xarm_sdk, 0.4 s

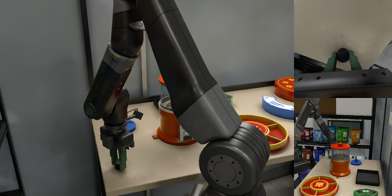R 419 -146 821, 0 0 -100, -92 40 0, 31. Camera 35 536 1364, 35 -86 -38, -93 -37 -3
arm.set_servo_cartesian([419.1, -146.3, 820.6, 179.8, 0.0, -113.7])
arm.set_gripper_position(236)

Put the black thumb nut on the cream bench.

arm.set_servo_cartesian([418.6, -147.9, 820.5, 179.8, 0.0, -113.6])
arm.set_gripper_position(4)
